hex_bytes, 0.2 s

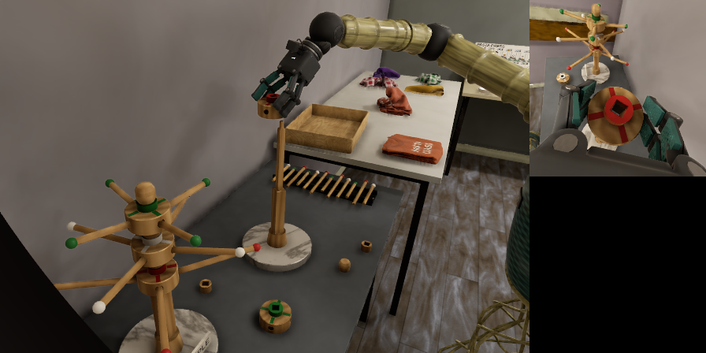R 20 278 906, -59 69 -42, -58 0 82, 77. Camera 756, 1 47 88, 100 -2 0

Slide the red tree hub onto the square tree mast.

7058237448B6846766645
